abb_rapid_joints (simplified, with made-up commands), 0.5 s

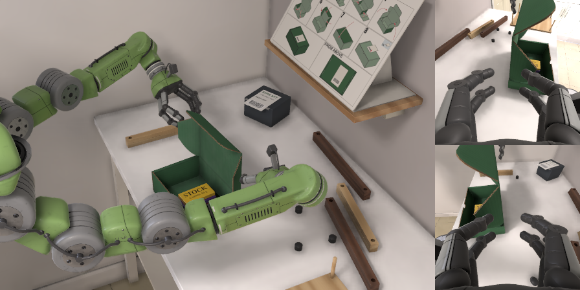R joints 18 43 33 26 104 -131 53, 681 -183 181, 14 81 -57, 98 -17 0, 46, tips 19 -31 146, 18 31 147, -18 31 147, -18 -31 147. L joints 17 47 36 15 101 -127 46, 687 171 181, 11 -81 -57, -99 -14 0, 46, tips 18 31 147, 18 -31 147, -18 -31 146, -18 31 147. Torso joints 689. Base. Camera -34 -1064 1125, 45 67 -59, 83 -56 0
T_ROB_R: MoveAbsJ [18.5,42.9,33.5,26.1,104.0,-130.6,52.7], v10, fine, tool0;
T_ROB_R: g_MoveTo 46.1;
T_ROB_R: Set_thumb [18.8,-31.1,146.4];
T_ROB_R: Set_index [18.4,31.0,146.6];
T_ROB_R: Set_middle [-18.4,30.8,146.6];
T_ROB_R: Set_ring [-18.4,-30.8,146.9];
T_ROB_L: MoveAbsJ [17.1,47.0,35.7,14.7,100.7,-126.9,45.8], v10, fine, tool0;
T_ROB_L: g_MoveTo 45.8;
T_ROB_L: Set_thumb [18.2,30.8,146.6];
T_ROB_L: Set_index [18.4,-30.9,146.8];
T_ROB_L: Set_middle [-18.4,-30.8,146.4];
T_ROB_L: Set_ring [-18.4,30.5,146.5];
Set_torso [689.2];
Set_base [0.0,0.0,0.0];

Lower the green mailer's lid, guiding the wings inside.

T_ROB_R: MoveAbsJ [15.8,35.5,41.7,27.6,106.0,-133.0,56.3], v80, fine, tool0;
T_ROB_R: Set_thumb [18.8,-30.9,146.8];
T_ROB_R: Set_index [18.4,30.6,146.6];
T_ROB_R: Set_middle [-18.4,30.6,146.8];
T_ROB_R: Set_ring [-18.4,-30.4,146.8];
T_ROB_L: MoveAbsJ [14.0,45.7,35.2,18.0,103.8,-131.3,49.0], v80, fine, tool0;
T_ROB_L: g_MoveTo 46.2;
T_ROB_L: Set_thumb [18.5,30.6,146.5];
T_ROB_L: Set_index [18.4,-30.6,146.7];
T_ROB_L: Set_middle [-18.4,-31.2,146.4];
T_ROB_L: Set_ring [-18.4,30.6,146.5];
Set_base [0.1,0.1,0.0];
